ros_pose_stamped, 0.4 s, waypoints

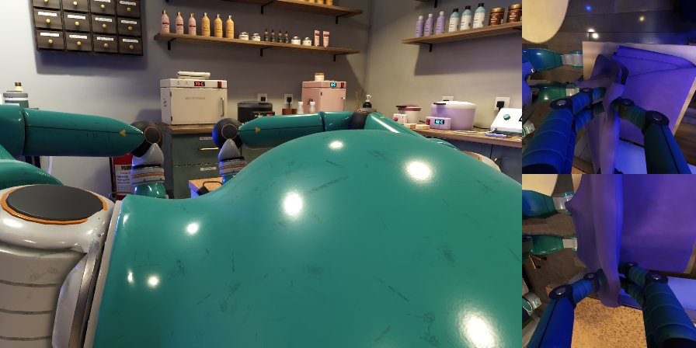R 452 -84 793, -32 0 -95, 95 1 -32, 3, tips 0 -9 144, 12 10 145, -12 11 145. L 446 93 792, -32 -1 -95, 95 1 -32, 2, tips 0 9 143, 12 -11 146, -12 -10 145. Base. Camera -178 204 1102, 86 -45 -22, -46 -89 1
right_pose: {position: {x: 0.4520, y: -0.0838, z: 0.7928}, orientation: {x: -0.693, y: -0.702, z: 0.114, w: 0.117}}
right_gripper: {position: 0.0027}
right_thumb: {thumb_x: 0.0000, thumb_y: -0.0094, thumb_z: 0.1435}
right_index: {index_x: 0.0115, index_y: 0.0103, index_z: 0.1453}
right_middle: {middle_x: -0.0115, middle_y: 0.0105, middle_z: 0.1452}
left_pose: {position: {x: 0.4464, y: 0.0928, z: 0.7922}, orientation: {x: -0.692, y: -0.703, z: 0.117, w: 0.115}}
left_gripper: {position: 0.0018}
left_thumb: {thumb_x: 0.0000, thumb_y: 0.0088, thumb_z: 0.1431}
left_index: {index_x: 0.0115, index_y: -0.0107, index_z: 0.1455}
left_middle: {middle_x: -0.0115, middle_y: -0.0096, middle_z: 0.1453}
base: {forward: 0.0000, left: 0.0000, turn_left: 0.000}

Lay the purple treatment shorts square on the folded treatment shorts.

right_pose: {position: {x: 0.5393, y: -0.0857, z: 0.7183}, orientation: {x: -0.680, y: -0.687, z: 0.183, w: 0.178}}
right_gripper: {position: 0.0000}
right_thumb: {thumb_x: 0.0000, thumb_y: 0.0096, thumb_z: 0.1335}
right_index: {index_x: 0.0115, index_y: -0.0046, index_z: 0.1387}
right_middle: {middle_x: -0.0115, middle_y: -0.0042, middle_z: 0.1391}
left_pose: {position: {x: 0.5341, y: 0.0925, z: 0.7172}, orientation: {x: -0.677, y: -0.690, z: 0.183, w: 0.180}}
left_gripper: {position: 0.0000}
left_thumb: {thumb_x: 0.0000, thumb_y: -0.0083, thumb_z: 0.1343}
left_index: {index_x: 0.0115, index_y: 0.0053, index_z: 0.1385}
left_middle: {middle_x: -0.0115, middle_y: 0.0042, middle_z: 0.1388}
base: {forward: -0.0001, left: 0.0000, turn_left: 0.000}
